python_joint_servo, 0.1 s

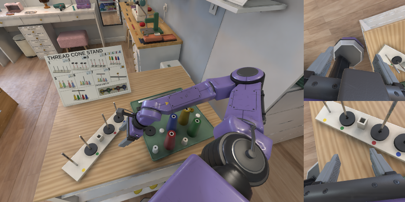R joints 102 78 59 138 59 43 -1, 411 -150 88, 36 51 -78, 82 -57 1, 68. L joints 136 67 55 119 74 109 -134, 427 278 228, 0 0 -100, 56 -83 0, 94. Torso joints 687. Base. Camera 109 -53 642, 50 -45 -74, -67 -74 0
right.servo_j([1.772, 1.360, 1.025, 2.412, 1.023, 0.743, -0.020])
right.gripper.move(0.068)
left.servo_j([2.380, 1.162, 0.960, 2.076, 1.288, 1.898, -2.334])
left.gripper.move(0.094)
torso.move(0.687)
base.move(0.000, 0.000, 0.000)

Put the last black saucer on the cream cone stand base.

right.servo_j([1.813, 1.467, 0.989, 2.328, 1.400, 0.810, -0.652])
right.gripper.move(0.070)
left.servo_j([2.380, 1.161, 0.960, 2.076, 1.288, 1.898, -2.333])
